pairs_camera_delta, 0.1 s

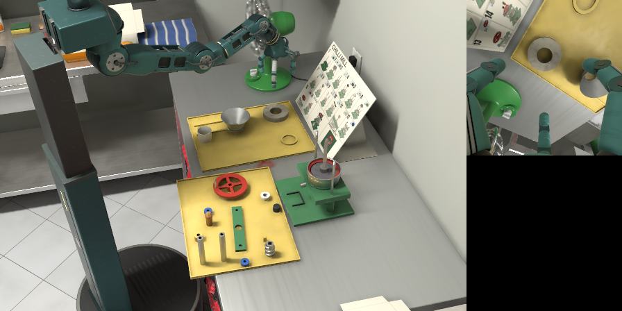R 167 -313 2164, 5 77 64, -94 25 -24, 119, tips 0 -68 152, 59 34 153, -59 34 153. Base. Camera 1356, -4 -76 -64

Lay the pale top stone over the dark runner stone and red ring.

position x=+1 y=+16 z=+12 grip=-1 thumb thumb_x=+0 thumb_y=+0 thumb_z=+0 index index_x=+0 index_y=+0 index_z=+0 middle middle_x=+0 middle_y=+0 middle_z=+0 | base forward=+0 left=+0 turn_left=+0.0
